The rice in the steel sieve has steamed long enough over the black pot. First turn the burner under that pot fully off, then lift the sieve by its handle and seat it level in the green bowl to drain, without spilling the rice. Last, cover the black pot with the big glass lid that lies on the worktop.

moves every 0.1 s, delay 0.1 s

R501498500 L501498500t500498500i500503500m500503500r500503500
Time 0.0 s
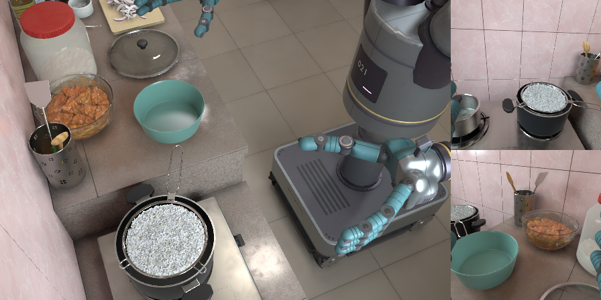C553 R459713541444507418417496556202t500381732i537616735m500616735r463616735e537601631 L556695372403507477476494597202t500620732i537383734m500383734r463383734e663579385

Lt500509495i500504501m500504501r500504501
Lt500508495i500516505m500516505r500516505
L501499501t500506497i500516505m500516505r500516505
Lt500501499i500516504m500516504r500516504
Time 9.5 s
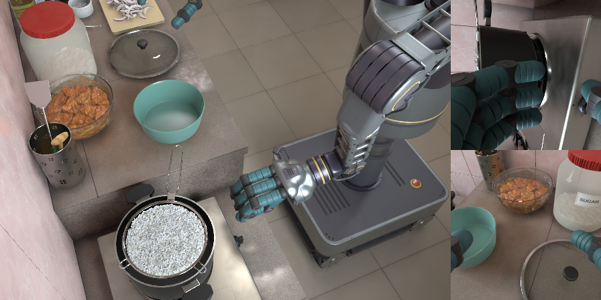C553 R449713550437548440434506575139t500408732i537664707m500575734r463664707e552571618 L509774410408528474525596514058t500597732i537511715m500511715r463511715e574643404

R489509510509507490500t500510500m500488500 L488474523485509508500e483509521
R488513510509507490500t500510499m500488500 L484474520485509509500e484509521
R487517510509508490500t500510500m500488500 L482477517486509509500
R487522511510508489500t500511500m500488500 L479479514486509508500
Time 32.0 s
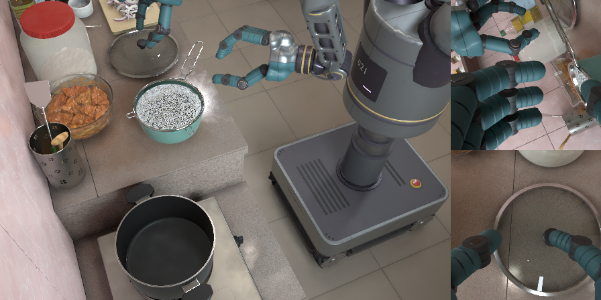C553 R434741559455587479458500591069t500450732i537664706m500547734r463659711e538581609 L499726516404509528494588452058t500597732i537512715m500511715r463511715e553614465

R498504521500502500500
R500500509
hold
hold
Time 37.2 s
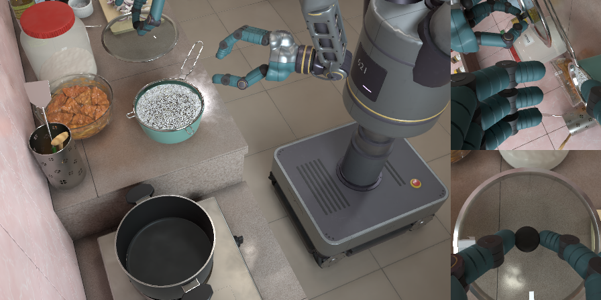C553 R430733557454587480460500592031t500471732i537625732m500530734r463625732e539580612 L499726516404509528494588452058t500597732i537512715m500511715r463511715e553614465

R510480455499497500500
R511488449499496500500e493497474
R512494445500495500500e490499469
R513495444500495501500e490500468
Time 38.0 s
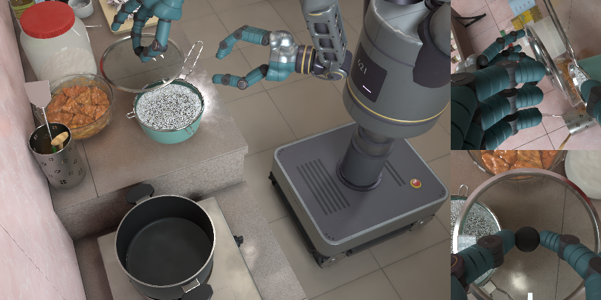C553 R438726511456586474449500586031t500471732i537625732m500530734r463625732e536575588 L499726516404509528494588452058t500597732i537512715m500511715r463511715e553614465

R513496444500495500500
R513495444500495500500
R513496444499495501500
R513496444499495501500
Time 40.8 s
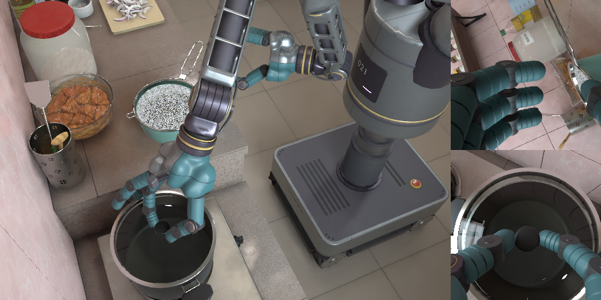C553 R464742374466585460423500564031t500471732i537625732m500530734r463625732e531624505 L499726515404509528494588452058t500597732i537512715m500511715r463511715e553614465

hold
hold
hold
R499496504
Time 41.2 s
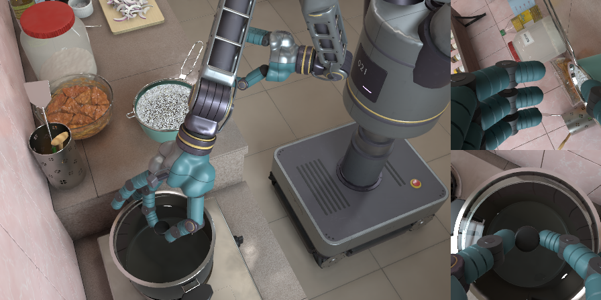C553 R464742374466585459423500564031t500471732i537625732m500530734r463625732e531624505 L499726515404509528494588452058t500597732i537512715m500511715r463511715e553614465

hold
hold
hold
hold
R502498502
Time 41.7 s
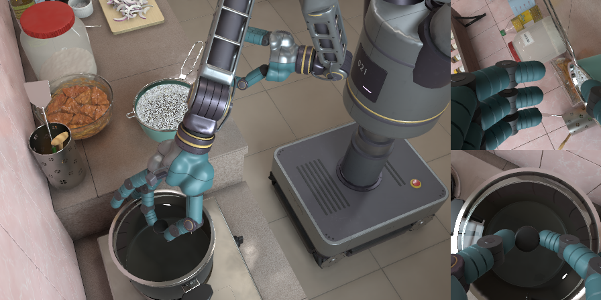C553 R463742375466585459423500564031t500471732i537625732m500530734r463625732e530624506 L499726515404509528494588452058t500597732i537512715m500511715r463511715e553614465

R502501503
R502505503
R502509501
R502508501
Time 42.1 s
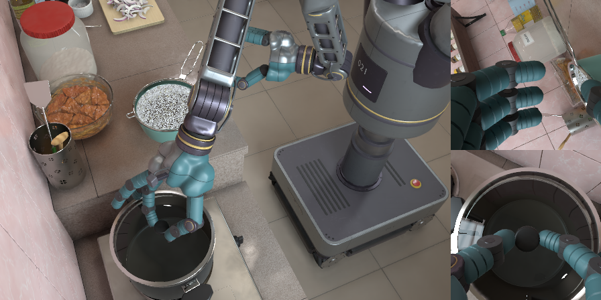C553 R464745376466585460423500564031t500471732i537625732m500530734r463625732e530626506 L499726515404509528494588452058t500597732i537512715m500511715r463511715e553614465

R502505502
R503501503
R504500504
R504501504
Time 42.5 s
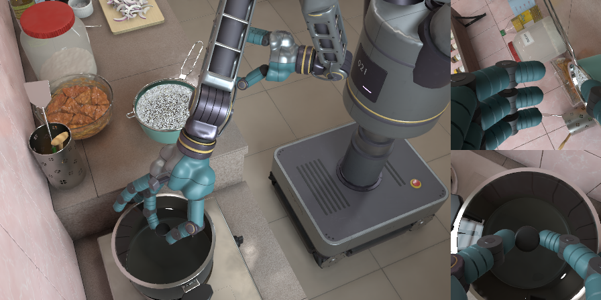C553 R464747376466585459423500564031t500471732i537625732m500530734r463625732e530626506 L499726515404509528494588452058t500597732i537512715m500511715r463511715e553614465

R502501503
hold
R501499502
hold
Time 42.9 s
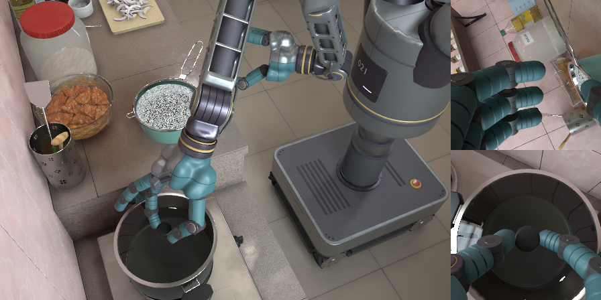C553 R465748376467585459423501564031t500471731i537625732m500530734r463625732e530626506 L499726515404509528494588452058t500597732i537512715m500511715r463511715e553614465

hold
R501500501t500513496m500480494
R501499501t500499500m500499500
Rm500501500
R501499501t500499500m500501500
R502494502t500498500m500501500
R503488504t500497500m500502500
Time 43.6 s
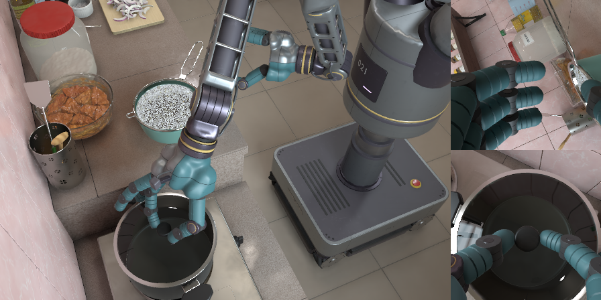C553 R465748377466585459423500564035t500469732i537625732m500533735r463625732e530626506 L499726515404509528494588452058t500597732i537512715m500511715r463511715e553614465

R505479506t500489500i500516492m500508499r500516492
R509473508t500485500i500522488m500513499r500522488
R513470514t500482500i500522487m500516500r500526484
R517470520t500482500i500521485m500517500r500520486
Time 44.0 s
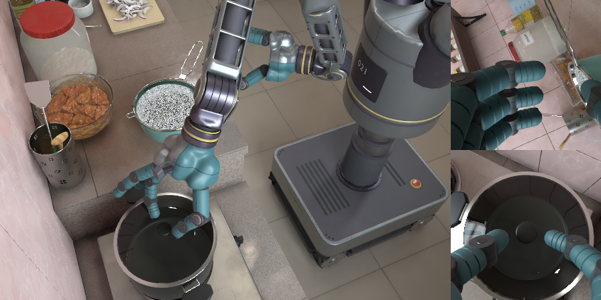C553 R467740379466584459423500564057t500457732i537642723m500543734r463643723e530619509 L499726515404509528494588452058t500597732i537512715m500511715r463511715e553614465

R522469525t500483500i500517487m500515500r500515488
R525469528t500489500i500512490m500509500r500509492e506462521
R526469530i500506495r500506495
R525470529
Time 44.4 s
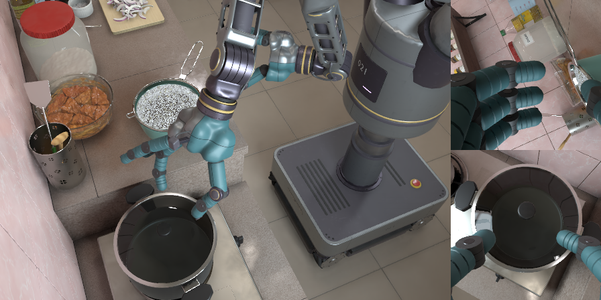C553 R476728390465584458423500564091t500440732i537662708m500559735r463662709e533601518 L499726515404509528494588452058t500597732i537512715m500511715r463511715e553614465

R520476525r500501499
R515483518i500501500
R508491509
hold
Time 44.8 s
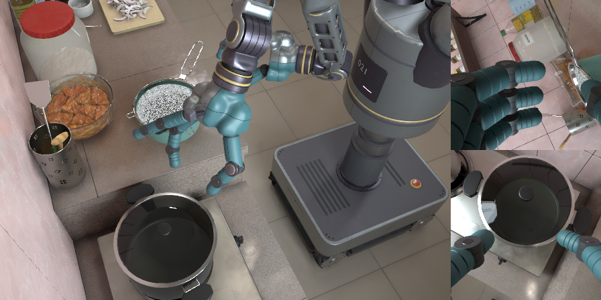C553 R484719400465584458423500564092t500439732i537664707m500559735r463664707e537586527 L499726516404509528494588452058t500597732i537512715m500511715r463511715e553614465

R501499500i500501499
hold
hold
hold
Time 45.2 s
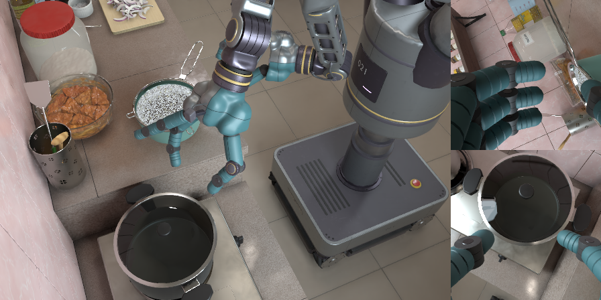C553 R484719400466585459423500564092t500439732i537663708m500559735r463664707e536587527 L499726515404509528494588452058t500597732i537512715m500511715r463511715e553614465

R502498500
R503498499
hold
hold
hold
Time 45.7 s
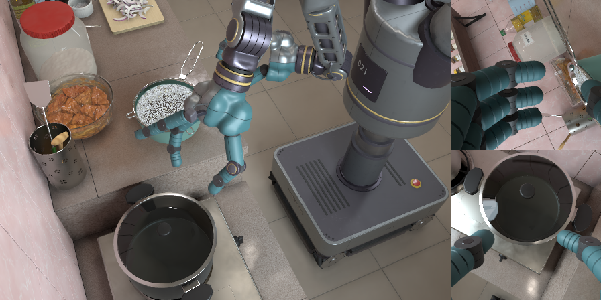C553 R484719399466585459423500564092t500439732i537663708m500559735r463664707e536587527 L499726515404509528494588452058t500597732i537512715m500511715r463511715e553614465

hold
hold
hold
hold
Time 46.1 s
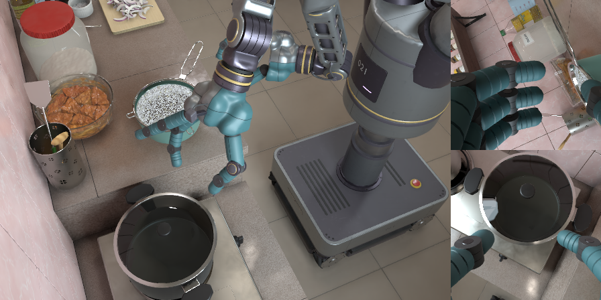C553 R484719399466585459423500564092t500439732i537663708m500559735r463664707e536587527 L499726515404509528494588452058t500597732i537512715m500511715r463511715e553614465

hold
hold
hold
hold
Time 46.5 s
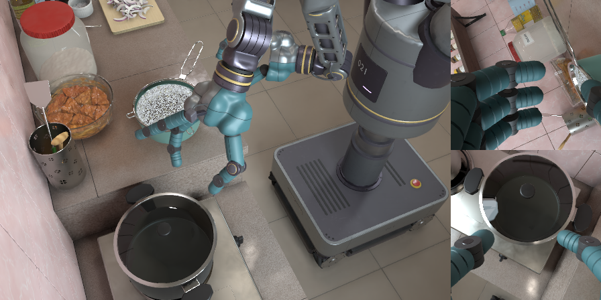C553 R484719399466585459423500564092t500439732i537663708m500559735r463664707e536587527 L499726515404509528494588452058t500597732i537512715m500511715r463511715e553614465

done
